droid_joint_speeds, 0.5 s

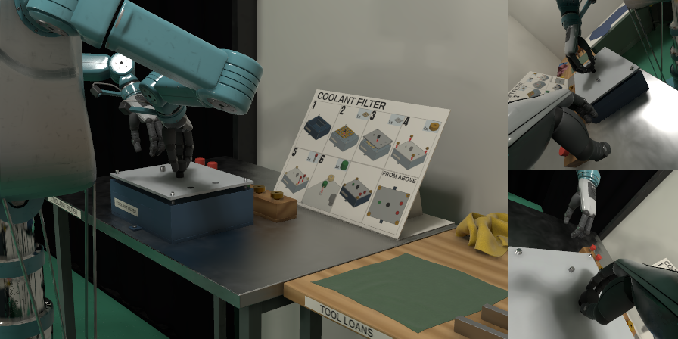R joints 64 26 -94 114 25 -66 64, 395 4 132, 3 2 -100, 82 57 3, 23, tips 15 30 124, 23 67 125, 5 68 125. L joints 42 50 -50 92 90 -65 -57, 439 228 123, 0 0 -100, -16 99 0, 50, tips 15 -14 124, 22 -79 125, 4 -79 125. Torso joints 418. Base. Camera -445 -1349 511, 60 76 -24, 79 -62 0

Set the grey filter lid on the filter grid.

[-0.04, 0.00, -0.01, -0.02, -0.06, 0.04, 0.01, 0.91, 0.000, 0.000, 0.000, 0.000, 0.000, 0.000, 0.000, 0.000, 0.000, 0.00, 0.00, 0.00, 0.00, 0.00, 0.00, 0.00, 0.48, 0.000, 0.000, 0.000, 0.000, 0.000, 0.000, 0.000, 0.000, 0.000, 0.000, 0.000, 0.000, 0.000]
